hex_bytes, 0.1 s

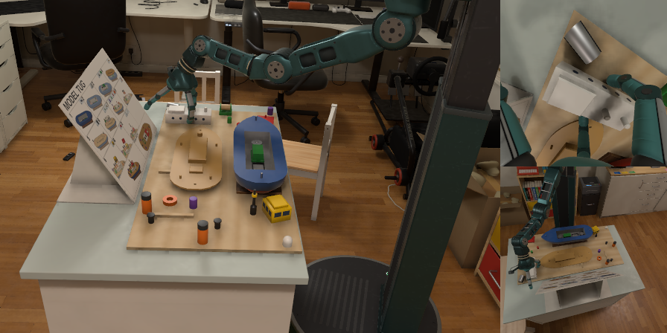R -186 683 1487, 0 100 0, 100 0 3, 128, tips 0 -118 130, 43 25 153, -43 25 152. Base. Camera 716, 3 51 86, 100 -6 0

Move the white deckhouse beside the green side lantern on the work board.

80080080080080080034580080080078A7BA8008767B87F9800800800
